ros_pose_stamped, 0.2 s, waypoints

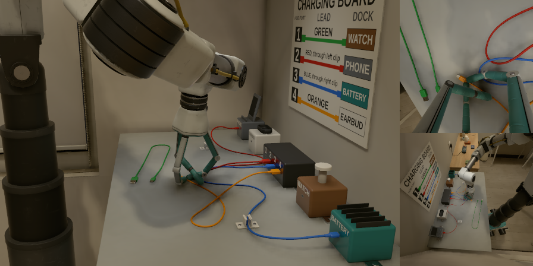R 326 -194 -16, -5 16 -99, 30 -94 -17, 33, tips 0 53 155, 7 3 172, -7 3 172. Base. Camera -8 -1017 362, 40 88 -27, 91 -41 0
pose: {position: {x: 0.3260, y: -0.1936, z: -0.0160}, orientation: {x: -0.984, y: -0.155, z: 0.010, w: 0.084}}
gripper: {position: 0.0329}
thumb: {thumb_x: 0.0000, thumb_y: 0.0535, thumb_z: 0.1545}
index: {index_x: 0.0066, index_y: 0.0033, index_z: 0.1717}
middle: {middle_x: -0.0070, middle_y: 0.0035, middle_z: 0.1716}
base: {forward: 0.0000, left: 0.0000, turn_left: 0.000}

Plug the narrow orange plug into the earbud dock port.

pose: {position: {x: 0.3251, y: -0.1931, z: -0.0191}, orientation: {x: -0.984, y: -0.155, z: 0.012, w: 0.085}}
gripper: {position: 0.0320}
thumb: {thumb_x: 0.0000, thumb_y: 0.0530, thumb_z: 0.1550}
index: {index_x: -0.0055, index_y: -0.0028, index_z: 0.1567}
middle: {middle_x: 0.0080, middle_y: -0.0050, middle_z: 0.1622}
base: {forward: -0.0002, left: 0.0001, turn_left: 0.000}
